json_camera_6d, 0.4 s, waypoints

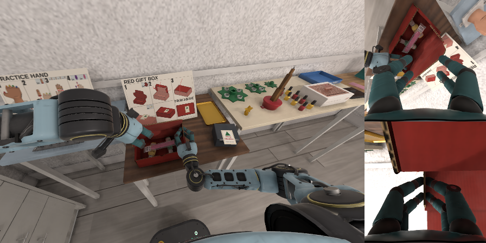R 0 50 581, -22 -71 67, -98 14 -17, 0, tips 18 -7 130, 19 5 130, -19 5 131, -19 -7 130. L -150 31 408, -1 18 98, -79 -60 10, 50, tips 19 33 131, 19 -33 131, -19 -33 131, -19 33 131. Base. Head -15 46. Camera 585, 0 -70 -72
{"right": {"position": [0.000, 0.050, 0.581], "rotation": [-0.022, 0.689, 0.724, -0.976, 0.142, -0.166], "gripper": 0.000, "thumb": [0.018, -0.007, 0.130], "index": [0.019, 0.005, 0.130], "middle": [-0.019, 0.005, 0.131], "ring": [-0.019, -0.007, 0.130]}, "left": {"position": [-0.150, 0.031, 0.408], "rotation": [-0.611, 0.779, -0.145, -0.792, -0.602, 0.100], "gripper": 0.050, "thumb": [0.019, 0.033, 0.131], "index": [0.019, -0.033, 0.131], "middle": [-0.019, -0.033, 0.131], "ring": [-0.019, 0.033, 0.131]}, "base": [0.000, 0.000, 0.000], "head": [-0.258, 0.798]}

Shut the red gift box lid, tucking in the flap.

{"right": {"position": [0.000, 0.050, 0.582], "rotation": [-0.027, 0.690, 0.723, -0.976, 0.139, -0.170], "gripper": 0.000, "thumb": [0.019, 0.019, 0.114], "index": [0.019, -0.028, 0.105], "middle": [-0.019, -0.033, 0.097], "ring": [-0.019, 0.029, 0.102]}, "left": {"position": [-0.135, -0.008, 0.417], "rotation": [-0.832, 0.524, -0.184, -0.555, -0.789, 0.261], "gripper": 0.050, "thumb": [0.019, 0.033, 0.131], "index": [0.019, -0.033, 0.131], "middle": [-0.019, -0.034, 0.132], "ring": [-0.019, 0.033, 0.131]}, "base": [0.000, 0.000, 0.000], "head": [-0.257, 0.798]}
